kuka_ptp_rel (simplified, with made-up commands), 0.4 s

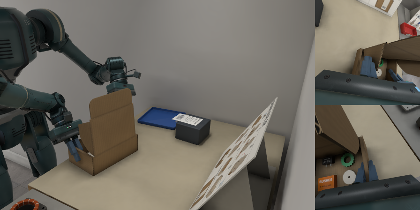R joints 79 16 -121 111 -146 86 -52, 423 -73 894, 59 -17 -79, -28 -96 0, 9. L joints 30 33 -34 112 45 -77 33, 503 120 993, 47 -40 -79, -27 -91 30, 0. Torso joints 490. Base. Camera 967 -709 1408, -35 86 -37, 92 39 3

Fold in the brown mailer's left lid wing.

R: GRIP(0.0)
L: PTP_REL {A1 -2.87, A2 -4.69, A3 -7.24, A4 3.76, A5 -23.94, A6 4.99, A7 4.88}
